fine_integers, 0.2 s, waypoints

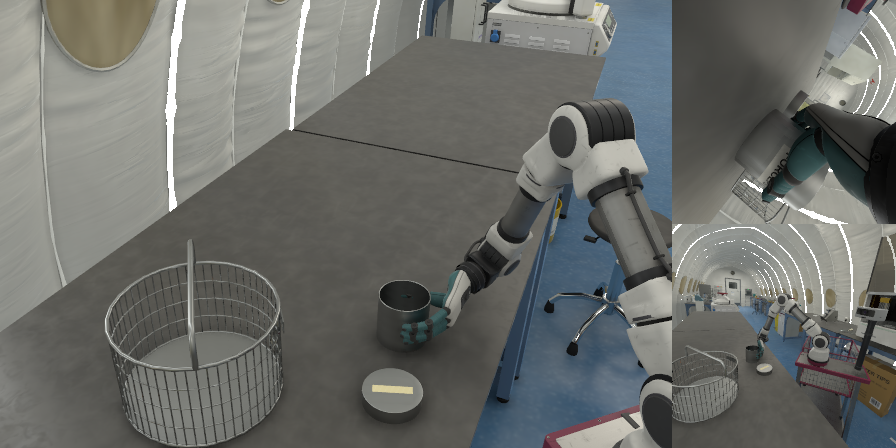R 474 -575 51, 93 -34 -14, 31 93 -21, 96, tips 15 -5 125, 21 108 122, 4 105 125, -13 102 122. Camera 939 283 831, -30 -80 -51, -94 34 1
47388,-57545,5122,1190,17263,-4143,9600,1537,-499,12505,2067,10752,12205,367,10466,12537,-1261,10183,12155

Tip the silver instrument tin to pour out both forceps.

47391,-57589,5244,1181,17266,-4154,8123,1533,2567,12687,2064,9111,12646,390,8990,12553,-1196,9735,12230
